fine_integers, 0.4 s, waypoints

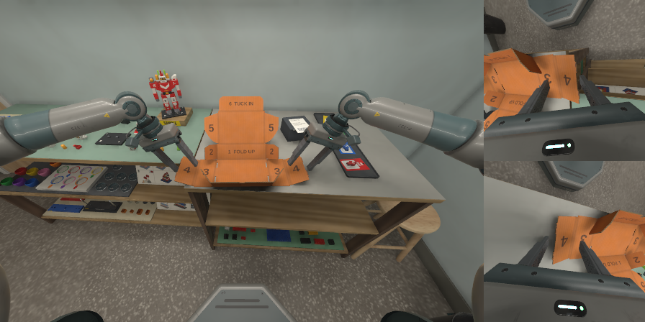R 569 -227 46, -1 34 -94, -1 94 34, 78. L 563 221 45, 0 -35 -94, -1 94 -35, 78. Base. Head 0 45. Camera 136 0 499, 71 0 -71, 0 -100 0
56920,-22741,4596,245,-30859,-5473,7850,56304,22060,4550,172,-30918,5543,7837,0,0,0,9,7838

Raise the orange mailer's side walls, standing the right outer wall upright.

56969,-22150,3820,194,-30694,-6557,5228,56376,21446,3834,239,-30752,6471,5237,0,2,-3,13,7839
